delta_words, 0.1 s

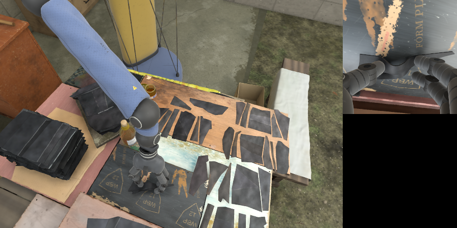R -84 899 231, -4 94 -34, 98 -3 -19, 47, tips 0 -37 176, 15 33 177, -15 32 178. Camera 1651, 0 85 52, 100 0 0

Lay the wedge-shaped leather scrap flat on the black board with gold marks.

R left 1 down 4 tipaway 0 open 32t500483500i500519501m500521500
